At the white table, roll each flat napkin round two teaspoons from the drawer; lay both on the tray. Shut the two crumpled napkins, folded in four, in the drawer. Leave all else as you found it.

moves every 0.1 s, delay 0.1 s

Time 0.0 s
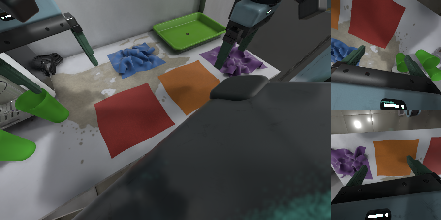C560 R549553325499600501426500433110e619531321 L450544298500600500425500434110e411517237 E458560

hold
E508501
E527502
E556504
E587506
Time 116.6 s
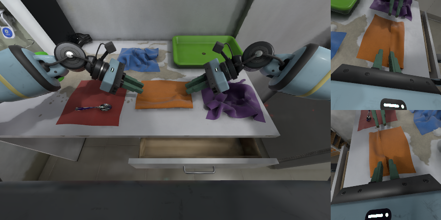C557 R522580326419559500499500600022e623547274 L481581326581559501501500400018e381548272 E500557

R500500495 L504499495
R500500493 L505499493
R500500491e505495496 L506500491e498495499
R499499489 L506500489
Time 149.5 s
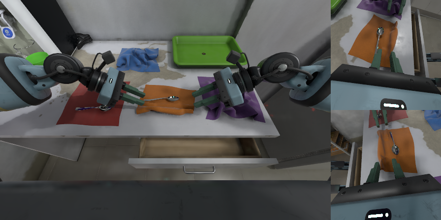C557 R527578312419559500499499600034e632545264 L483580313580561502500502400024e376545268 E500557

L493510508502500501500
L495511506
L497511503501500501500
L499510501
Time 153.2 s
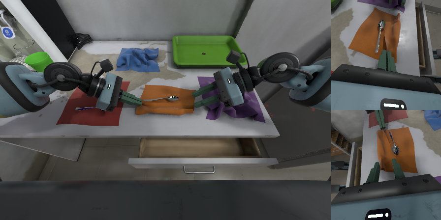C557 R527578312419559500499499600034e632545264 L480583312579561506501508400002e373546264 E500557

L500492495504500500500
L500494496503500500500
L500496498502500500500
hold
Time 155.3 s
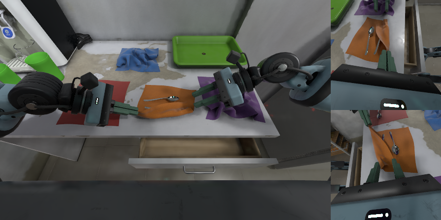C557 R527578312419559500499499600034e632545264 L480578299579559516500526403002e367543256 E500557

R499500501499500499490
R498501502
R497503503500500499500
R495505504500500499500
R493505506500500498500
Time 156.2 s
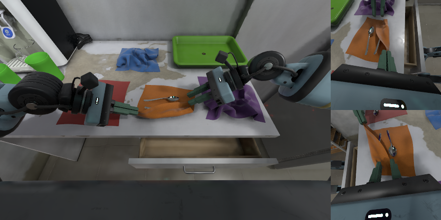C557 R522582316422563499499500600024e626545271 L480578299579559516500526403002e367543256 E500557

R495509503500500499500
R497510501
R497508501
R498506500
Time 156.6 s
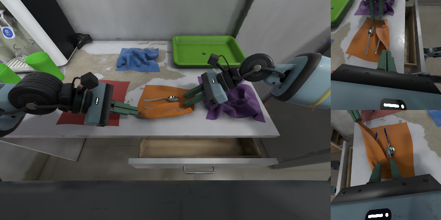C557 R520586317423564499500501600024e624547272 L480578299579559516500526403002e367543256 E500557

R499504500
hold
R500501500
hold
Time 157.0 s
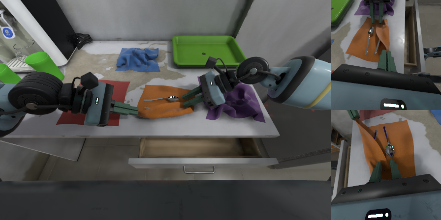C557 R520587317423564499500501600024e624547272 L480578299579559516500526403002e367543256 E500557

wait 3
R500501500
hold
R500502500
hold
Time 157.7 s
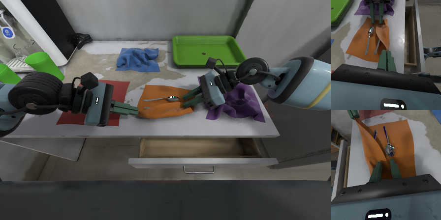C557 R520588317423564499500501600024e624547272 L480578299579559516500526403002e367543256 E500557

R500501499500500500494
R500501498
R500501498500500500492
R500500497
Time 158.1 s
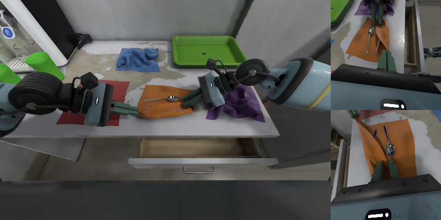C557 R520588316423564499500501600012e624548272 L480578299579559516500526403002e367543256 E500557

R500501497500500500494
R500501497500500500494
R500502498500500500495
R500502498
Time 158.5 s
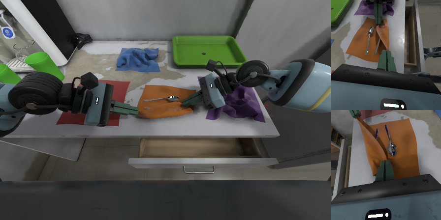C557 R520588315423564500500500600002e625548272 L480578299579559516500526403002e367543256 E500557

R500502497
hold
R500501499
hold
R500502499
hold
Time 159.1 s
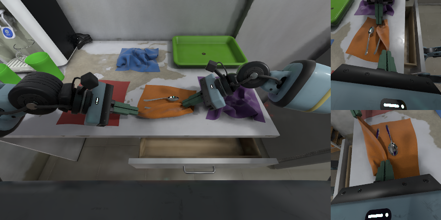C557 R519588315423564500500500600002e625548271 L480578299579559516500526403002e367543256 E500557

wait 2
R500500500
R500499499501500499500
R500497498503500499500
R500494498503500500500
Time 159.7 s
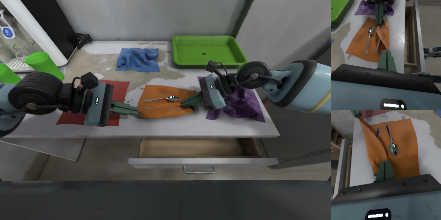C557 R519588314424565501500498600002e625547271 L480578299579559516500526403002e367543256 E500557

R501492497504500500500
R501492495505499500500
R501492494505499500500
R501491494504500500500
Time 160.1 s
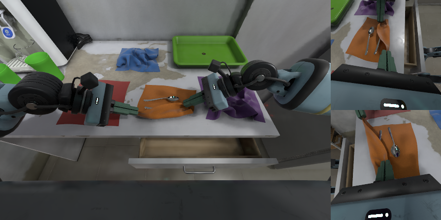C557 R520584312424564504499492600002e627545269 L480578299579559516500526403002e367543256 E500557

R501492495504500500500
R501494495503500500500
R501496496502500500500
R500497498502500500500
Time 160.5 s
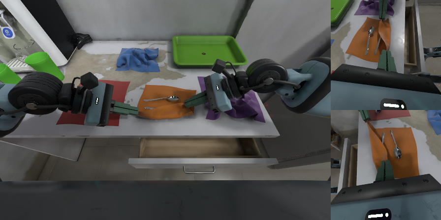C557 R520581310424564508499487599002e629544267 L480578299579559516500526403002e367543256 E500557

hold
R500500500
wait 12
R500500498 L500500499500499500500
R500499496 L500501498
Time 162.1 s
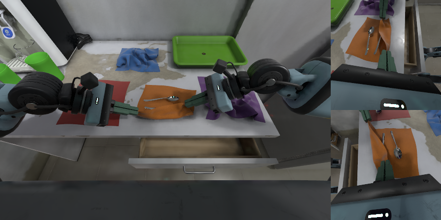C557 R520581310424564508499486599002e629544267 L480578299579559516500526403002e367543256 E500557

R501498494501500500500 L499502498499500500500
R501497492502500501500 L499503497497500500500
R500497489503500501500 L499503497497500500500
R501497487503500500500 L498504496497500500500
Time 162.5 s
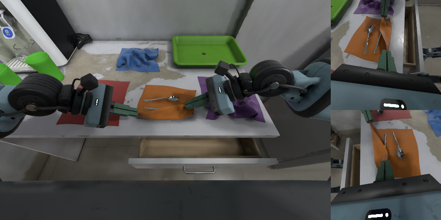C557 R521580307423563510499484599001e631543265 L480578298579560515501523403002e367543255 E500557

R501497485503500500500 L498505496496499500500
R501497485 L499505497496499500500
R501500485 L499505498496500500500
R501503484498500500500e503497495 L498505498496501500500
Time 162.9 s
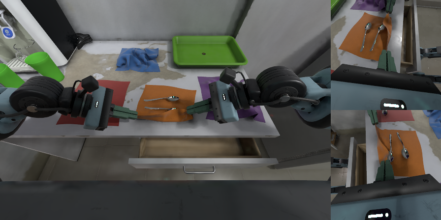C557 R521579300423563512499480598001e634543262 L479580296579561512501517402002e367544255 E500557

R501506484497500500500 L498505498496500500500
R501506485497500500500 L499505498496500500500
R501507486496500500500 L499506498496500500500
R501507488495500500500 L499505499496500500500
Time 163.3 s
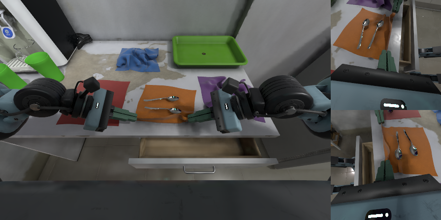C557 R521581293423564509500485599001e635543259 L478583295579561508501511401002e367545255 E500557

R501507491495500500500 L499505499496500500500
R501506493495500500500 L500505499496500500500
R501506494494500500500 L500505499496500500500
R500506495495500500500 L499504499497500500500
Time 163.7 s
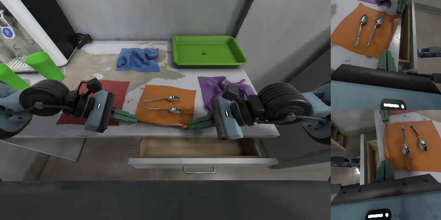C557 R522584289423564505500493600001e635544259 L478585295579561504501505400002e367546255 E500557

R500505496496500500500 L499503499497500500500
R500504497496500500500 L499503499497500500500
R500503498497500500500
R500502498 L500501500499500500500
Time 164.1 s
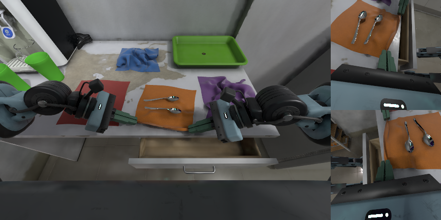C557 R522586288423564500500499600001e635545259 L478586294579561501501501400002e367546255 E500557

hold
hold
hold
R500500500499500500520 L500500500500500500520
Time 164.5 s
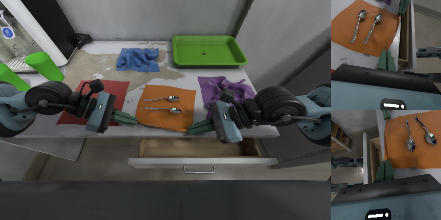C557 R522587287423564500500500600001e635545259 L478586294579561501501500400002e368546255 E500557

hold
hold
hold
R500498500 L500498500500500501500
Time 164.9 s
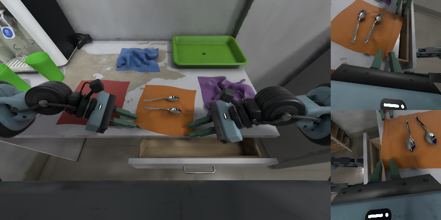C557 R522587287423564500500501600021e635545259 L478586294579561501501500400022e368546255 E500557

R500496500 L499495500500500502500
R501493499 L500490499500500504500
R501489499 L500486499500500506500
R502486501500500500506 L504486501500501507500
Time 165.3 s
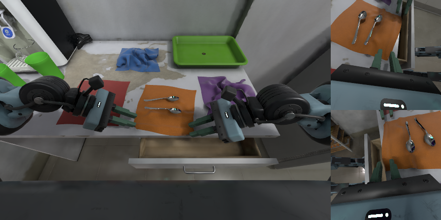C557 R522584287423564499500501600021e636544258 L477583294575566501501500400022e368544257 E500557

R503486506 L509490504501503509500
R505490512 L512494507501505511500e520487529
R508494518500499500500 L514497509501505512500
R509496521e499496502 L515497509501505512500
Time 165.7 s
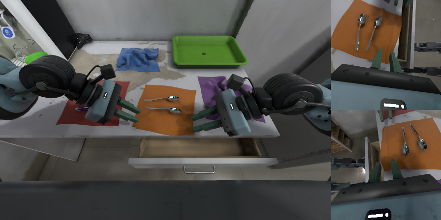C557 R525579292423564499499501600027e636542258 L482579297564577498495501400022e376538268 E500557

R508497522 L515497509501505512500
R508497523 L514496510501505512500
R509497523 L514496510501505512500
R509497523 L514497509501505512500
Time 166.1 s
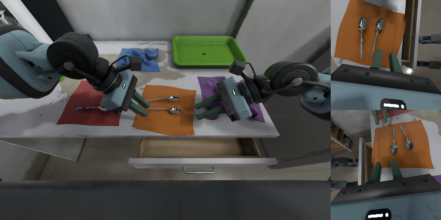C557 R528578302423564499499501600027e635542260 L489578301548587494486501401022e389533280 E500557

R509497523 L514497509501504512500
R509497523 L513499508502503512500
R508497522 L512502507502502513500
R507498523 L510504506502501513500
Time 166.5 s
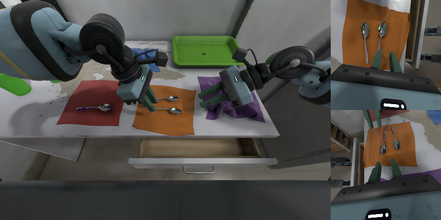C557 R532576312423564499499501600027e633542263 L494578305530595494481500402022e403527289 E500557

R505500524 L510504506503500513500
R503502523e492499511 L510504506503500512500
R502502522 L509504506503500512500
R501501521 L508503505502500511500e528488506
